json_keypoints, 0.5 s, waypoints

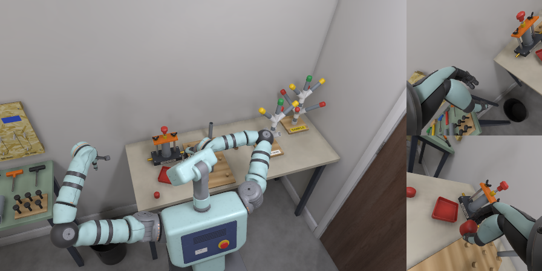R 464 -60 174, 1 1 -100, 88 48 1, 23, tips 13 21 104, 20 58 106, 6 56 105. L 419 383 362, 0 0 -100, -100 0 0, 40, tips 12 -13 105, 20 -66 106, 5 -65 105. Base. Camera -509 231 1417, 65 -24 -72, -31 -95 3
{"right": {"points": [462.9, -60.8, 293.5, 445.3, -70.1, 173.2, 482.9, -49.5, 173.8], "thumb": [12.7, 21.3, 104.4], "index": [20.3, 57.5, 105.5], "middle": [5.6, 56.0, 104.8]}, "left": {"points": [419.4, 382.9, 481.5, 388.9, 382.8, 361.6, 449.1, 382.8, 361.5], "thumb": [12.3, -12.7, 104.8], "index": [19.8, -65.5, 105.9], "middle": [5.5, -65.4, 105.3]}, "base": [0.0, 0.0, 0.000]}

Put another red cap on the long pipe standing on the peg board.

{"right": {"points": [476.4, -172.4, 311.3, 464.1, -179.0, 191.3, 488.5, -165.7, 191.3], "thumb": [14.8, 41.8, 98.3], "index": [18.3, 45.4, 101.7], "middle": [5.2, 46.9, 101.3]}, "left": {"points": [419.4, 382.2, 481.7, 388.7, 382.4, 361.8, 449.3, 382.4, 361.6], "thumb": [12.4, -12.5, 104.8], "index": [19.8, -66.2, 105.9]}}
